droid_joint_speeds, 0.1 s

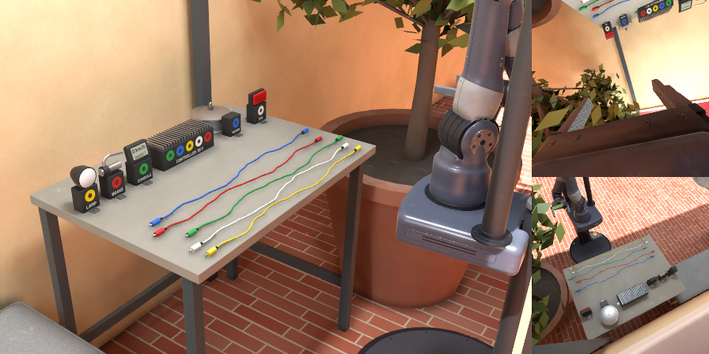R joints 132 7 140 62 102 30, 161 -175 330, 98 -21 -7, 21 98 1, 110. Torso joints 522. Base. Camera -234 1453 886, 45 -76 -46, -86 -51 1

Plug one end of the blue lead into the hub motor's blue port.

[0.02, 0.01, -0.01, -0.02, 0.02, 0.00, 0.00, 0.000, 0.256, 0.127, -0.13]
